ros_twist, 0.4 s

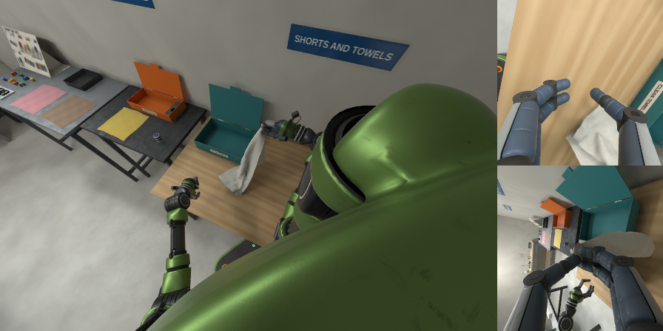R 446 -375 408, 83 19 -53, -38 -50 -78, 0, tips 0 -7 142, 12 7 144, -12 6 144. L 530 -3 86, 26 -19 -95, 74 -59 32, 29, tips 0 24 145, 12 -23 147, -12 -23 146. Base. Head -35 60. Camera 87 -40 935, 41 -29 -87, -57 -82 0

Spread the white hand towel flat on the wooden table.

right_twist: {linear: {x: 0.045, y: 0.138, z: 0.117}, angular: {x: -0.19, y: -0.36, z: -0.06}}
right_gripper: {position: 0.000}
right_thumb: {thumb_x: 0.000, thumb_y: 0.000, thumb_z: 0.000}
right_index: {index_x: 0.000, index_y: 0.000, index_z: 0.000}
right_middle: {middle_x: 0.000, middle_y: 0.000, middle_z: 0.000}
left_twist: {linear: {x: 0.000, y: 0.001, z: 0.000}, angular: {x: 0.00, y: 0.00, z: 0.00}}
left_gripper: {position: 0.030}
left_thumb: {thumb_x: 0.000, thumb_y: 0.000, thumb_z: 0.000}
left_index: {index_x: 0.000, index_y: 0.000, index_z: 0.000}
left_middle: {middle_x: 0.000, middle_y: 0.000, middle_z: 0.000}
cmd_vel: {linear: {x: 0.000, y: 0.000}, angular: {z: 0.000}}
head: {pan: 0.00, tilt: 0.00}
